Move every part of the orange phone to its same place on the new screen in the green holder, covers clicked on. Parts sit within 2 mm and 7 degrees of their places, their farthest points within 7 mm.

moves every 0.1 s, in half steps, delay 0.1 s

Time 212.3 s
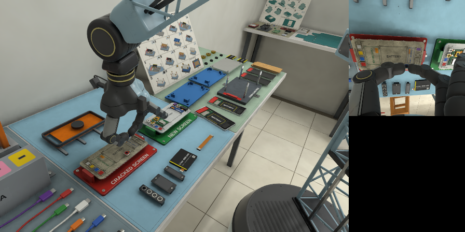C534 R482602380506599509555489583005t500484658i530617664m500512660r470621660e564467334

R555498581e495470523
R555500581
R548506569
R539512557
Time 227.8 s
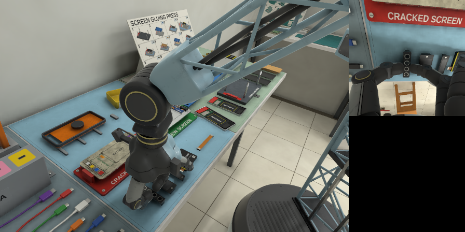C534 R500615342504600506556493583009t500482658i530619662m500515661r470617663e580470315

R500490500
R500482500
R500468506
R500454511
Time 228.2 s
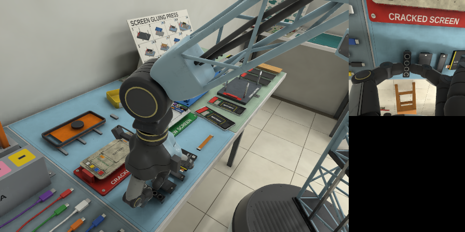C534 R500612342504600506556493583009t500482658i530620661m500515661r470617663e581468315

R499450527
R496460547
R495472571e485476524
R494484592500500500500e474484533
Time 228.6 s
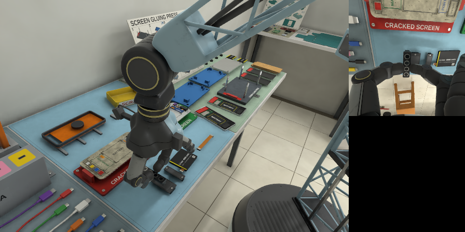C534 R499603352504600506556493583009t500482658i530620661m500515661r470617663e580461319

R494492600
R493498605
R493500605
R493500605e460496547
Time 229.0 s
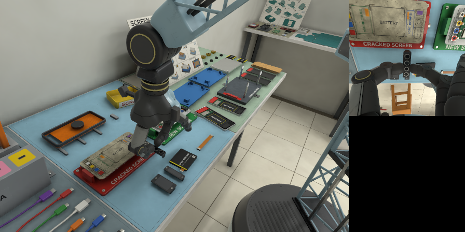C534 R498602373504600505556494583009t500482658i530620661m500515661r470617663e572458329

R493498605
R494500603
R496500596
R496500582
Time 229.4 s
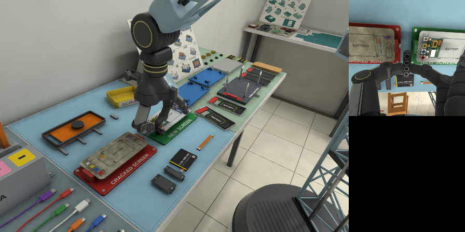C534 R496602394504600505556494583009t500482658i530620661m500515661r470617663e563457341

R497502558503502500500e479508527
R498510534e486514512
R499514516e490514504
R500514506e493510504
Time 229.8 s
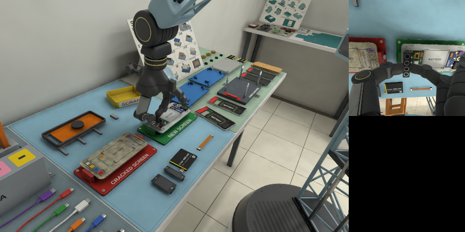C534 R495604403504600506556493582009t500482658i530620661m500515661r470617663e560458345

R501510501e497508500
Re499504499
hold
hold
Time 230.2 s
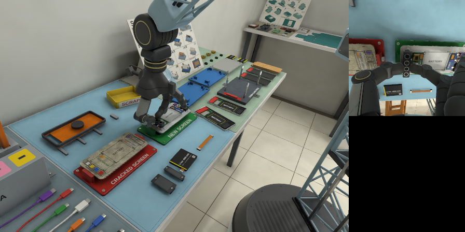C534 R495605403504600506556493582009t500482658i530620661m500515661r470617663e559459345

hold
R500504500
R500506500497498500500
R500508500
R499508501500500500500
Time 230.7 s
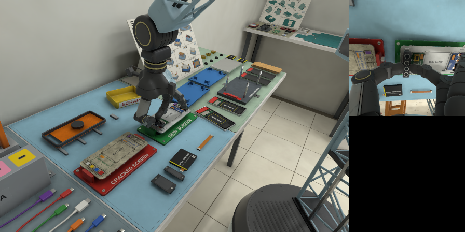C534 R496606403504600505556493583009t500482658i530620661m500515661r470617663e559459346

R501506501
R500506500
hold
hold
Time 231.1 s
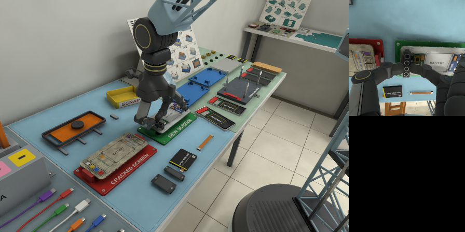C534 R496608403504600506556493583009t500482658i530620661m500515661r470617663e558461346

hold
hold
Rt500501500m500499499
Rt500500499m500499500
Rt500499500m500501500
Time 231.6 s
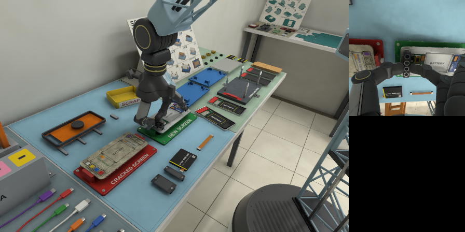C534 R495608403504600506556493583009t500482658i530620661m500515661r470617663e558461346

hold
Rt500498500m500503500r500501499
Rt500498500i500502498r500504497
Ri500503497r500506496
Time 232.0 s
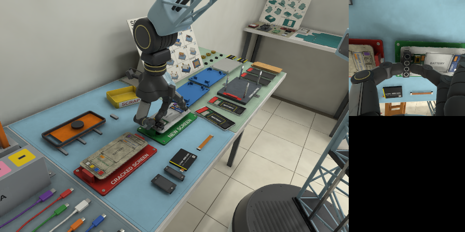C534 R495608403504600506556493583013t500481658i530620661m500517661r470618662e558461346

Ri500504496r500506496
Rm500500499
Rr500501499
Ri500503497r500502498
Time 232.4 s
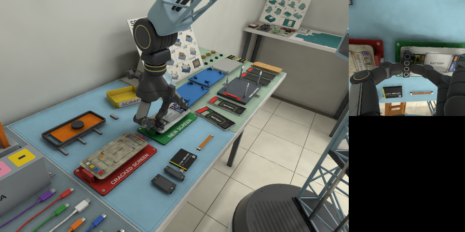C534 R495608403504600506556493583014t500480658i530619662m500518660r470622659e558461346

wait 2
R500490500i500506494
R500480500t500498500m500502500
R501472499500494500500t500495500m500505500e510482498
R504470499500486500500t500491500m500509500e513480496
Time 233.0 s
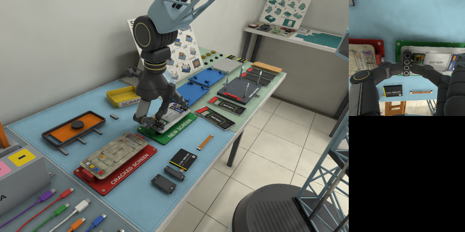C534 R495605403504600506556493583016t500479658i530619662m500519660r470622659e559458346

R506474494500472500500t500489500m500511500
R510482490499458499500t500488500m500511500
R511492486499440499500t500489503m500511503
R513496487500428500500m500507503
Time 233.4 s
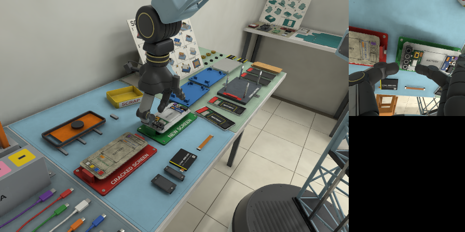C534 R497601402502600506534494594040t500467658i530619662m500531660r470622659e562451347

R514500486500422500500e507460527
R514500486499422499500e505462532
R514500483499422499500e503462537
R514500483499422499500e502462541
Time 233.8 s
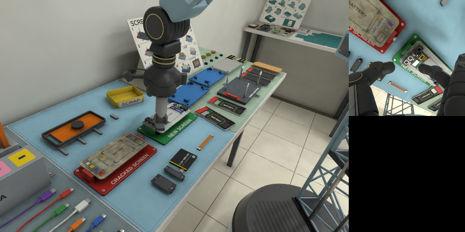C534 R500601399499600506478494597051t500462661i530619662m500536663r470622659e563443354

R515500484499422499500e502462544
R514500486499422499500e499466547
R514498486499422499500e499468550
R515498484499422499500e499472550
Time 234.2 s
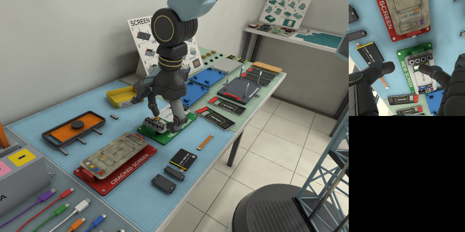C534 R502600395496600504428494569051t500462661i530619662m500536663r470622659e563436363

R514500486499422499500
R513500484499422499500
R514500486499424499500
R513500484500424497500
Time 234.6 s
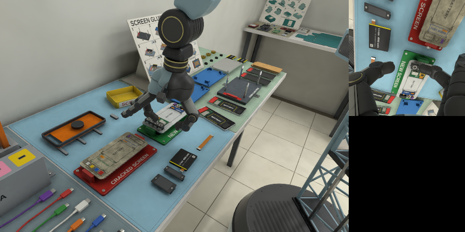C534 R505600392495600501402495519051t500462661i530619662m500536663r470622659e563431374

R513500484500422497500
R514500483500422497500
R514498486499422499500
R514500486499422499500e498492534
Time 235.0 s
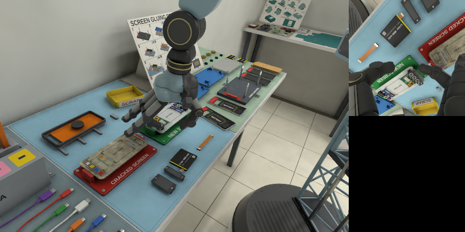C534 R508600388497600499407497463051t500462661i530619662m500536663r470622659e562428382

R513500484500424497500e498494528
R514502483501424499500e498496525
R513500484500422500500e498496528
R515500484499422499500
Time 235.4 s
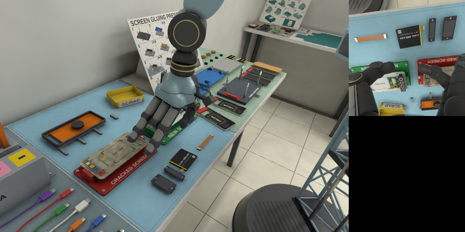C534 R511600385498600498442498418051t500462661i530619662m500536663r470622659e562427388

R513498484501422499500
R514500483501422499500
R514500483500424500500
R513500484500424500500
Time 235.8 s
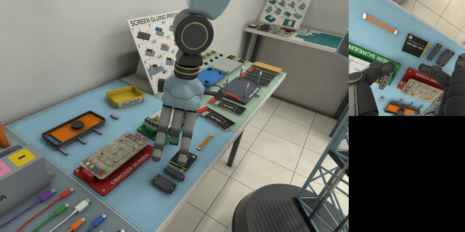C534 R514600382500600498497498400051t500462661i530619662m500536663r470622659e562427393

R513500484500422500500
R514502483500422500500
R515510484500424500500
R513520484500426500500
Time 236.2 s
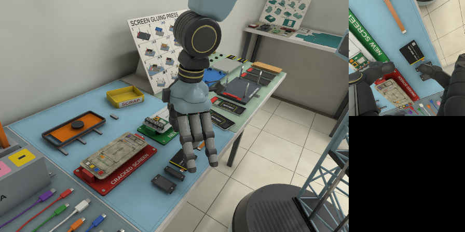C534 R517601378500600499551499414051t500462661i530619662m500536663r470622659e561427398

R511532486501434501500
R508544489501448501500
R507556490500466500500e471542483
R504562496500480500500
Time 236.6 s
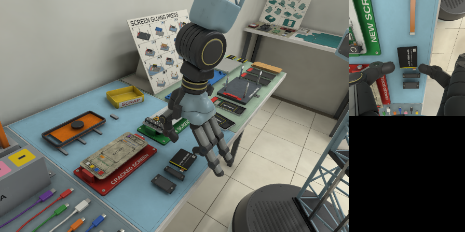C534 R519608376500600500583500445051t500462661i530619662m500536663r470622659e556434397

R503542500
R501514501
hold
R500500500500500500500
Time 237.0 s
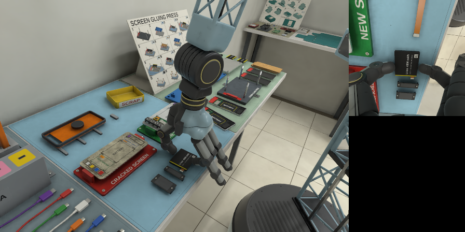C534 R519615375500600500586500450051t500462661i530619662m500536663r470622659e553438395

hold
R500502500
R500504500
R500508500
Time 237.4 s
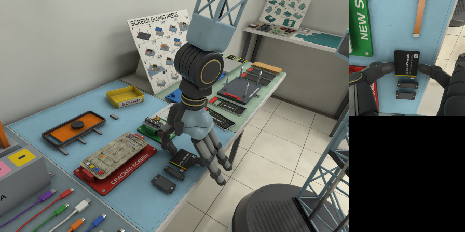C534 R519616375501600500586499450051t500462661i530619662m500536663r470622659e553438395

R500506500
R500502500
hold
hold
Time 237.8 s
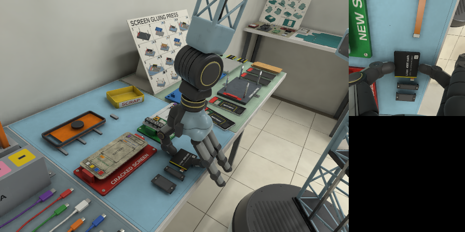C534 R519617375501600500586499450051t500462661i530619662m500536663r470622659e553439395

Rt500504497m500497497r500502498
Rt500506497m500495497
hold
Rt500498500m500500499
Rt500500499i500505496m500497498r500502498
Rt500502499i500501500m500495498r500498502
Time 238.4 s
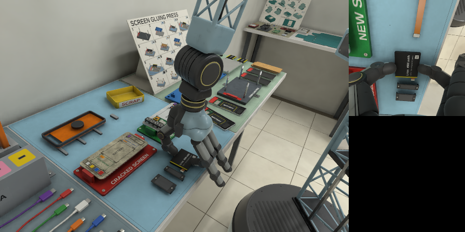C534 R519617375501600500586499450046t500464659i530619662m500534660r470622660e553439395

Ri500496503r500495504
Ri500493505r500493505
Ri500492506r500494505
Ri500492505r500493505
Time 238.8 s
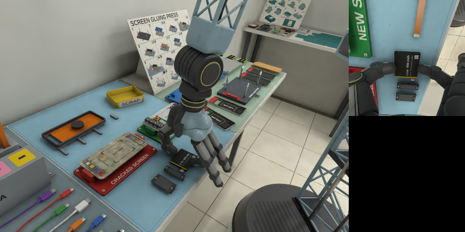C534 R519617375501600500586499450047t500464659i530615665m500533660r470615665e553439395

Ri500492505r500493505
R500498500i500493504r500496503
R500496500i500493504r500497502
R500490500i500494503r500499500
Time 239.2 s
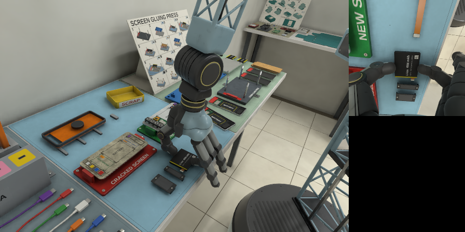C534 R519617375501600500586500450047t500464659i530606671m500533660r470609670e553439395

R500482500i500495502r500501499
R499468504r500499500
R499452510r500496502
R495446526
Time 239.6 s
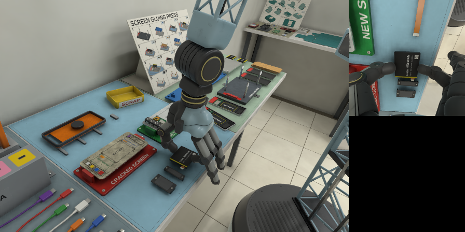C534 R519612376500600500586500450047t500464659i530600673m500533660r470607670e556434397

R489454543499502499500r500495502
R483468564499504499500
R477482581500504500500r500497502
R474490589500504500500
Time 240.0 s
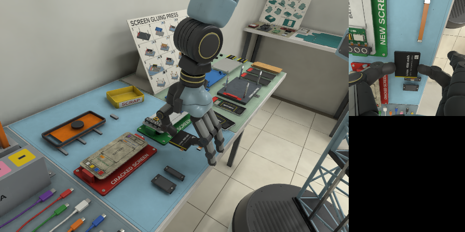C534 R516603386501600500586499448047t500464659i530600673m500533660r470601673e559429410

R474496592
R474498595500504500500
R476500594500504500500e504508562
R477502584500504500500
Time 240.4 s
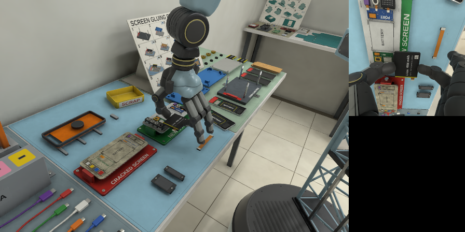C534 R511602405501600500584499446047t500464659i530600673m500533660r470600674e560431425

R481508571
R485516553501502501500
R492524534
R496526516
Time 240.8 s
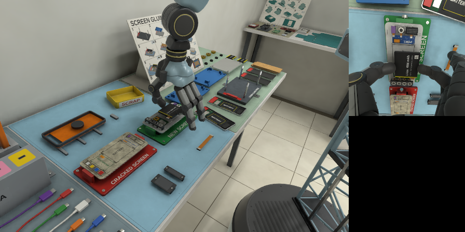C534 R507605419501600500583499445047t500464659i530600673m500533660r470600674e559434432

R499520504
R500510500
hold
hold
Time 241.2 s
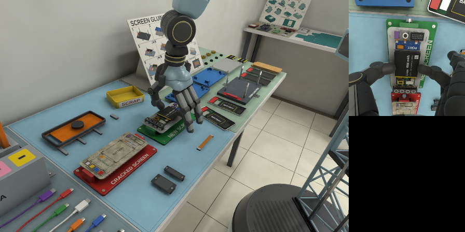C534 R507608420500600500583500445047t500464659i530600673m500533660r470600674e557436432

hold
R500502500
R500504500
R499504501499502499500
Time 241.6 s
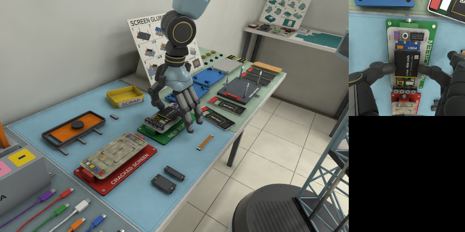C534 R507609420500600500583500445047t500464659i530600673m500533660r470600674e557437432

R500504500
R500502500500500500500
hold
hold
